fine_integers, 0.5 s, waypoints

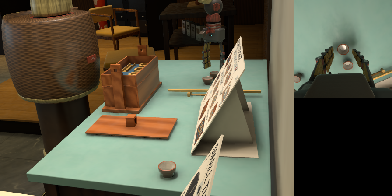R 618 409 847, 0 1 -100, 94 -35 -1, 69. Base. Camera 1029 -1159 1313, -42 84 -35, 90 42 -9
61800,40887,84723,-25735,-17900,-6,6932,0,0,0

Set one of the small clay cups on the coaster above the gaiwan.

61833,40835,81856,-25734,-17901,-54,6932,-7,1,1
